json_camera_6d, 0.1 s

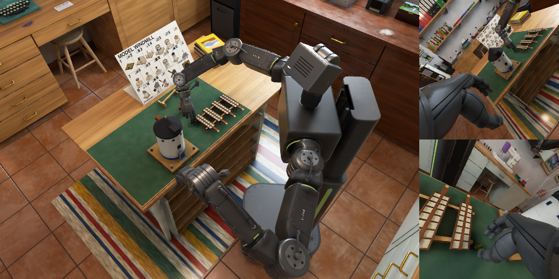R -93 -116 1560, 3 61 79, 29 75 -59, 27, tips 13 20 105, 20 60 105, 5 60 106, -8 34 55, -18 33 49. L -57 149 1000, 2 61 79, 57 64 -51, 50, tips 12 -8 104, 20 -70 105, 5 -71 106, -8 -34 55, -18 -33 50. Base. Camera 1226, -3 -60 -80
{"right": {"position": [-0.093, -0.116, 1.560], "rotation": [0.957, -0.248, 0.150, 0.287, 0.754, -0.590], "gripper": 0.027, "thumb": [0.013, 0.020, 0.105], "index": [0.020, 0.060, 0.105], "middle": [0.005, 0.060, 0.106], "ring": [-0.008, 0.034, 0.055], "little": [-0.018, 0.033, 0.049]}, "left": {"position": [-0.057, 0.149, 1.000], "rotation": [0.822, -0.460, 0.337, 0.570, 0.641, -0.514], "gripper": 0.050, "thumb": [0.012, -0.008, 0.104], "index": [0.020, -0.070, 0.105], "middle": [0.005, -0.071, 0.106], "ring": [-0.008, -0.034, 0.055], "little": [-0.018, -0.033, 0.050]}, "base": [0.000, 0.000, 0.000]}

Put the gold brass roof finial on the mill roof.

{"right": {"position": [-0.093, -0.117, 1.561], "rotation": [0.957, -0.247, 0.151, 0.288, 0.754, -0.590], "gripper": 0.027, "thumb": [0.013, 0.019, 0.105], "index": [0.020, 0.060, 0.105], "middle": [0.005, 0.060, 0.106], "ring": [-0.008, 0.034, 0.055], "little": [-0.018, 0.033, 0.050]}, "left": {"position": [-0.057, 0.149, 1.000], "rotation": [0.822, -0.460, 0.337, 0.570, 0.641, -0.514], "gripper": 0.050, "thumb": [0.012, -0.009, 0.104], "index": [0.020, -0.070, 0.105], "middle": [0.005, -0.071, 0.106], "ring": [-0.008, -0.034, 0.055], "little": [-0.018, -0.033, 0.050]}, "base": [0.000, 0.000, 0.000]}
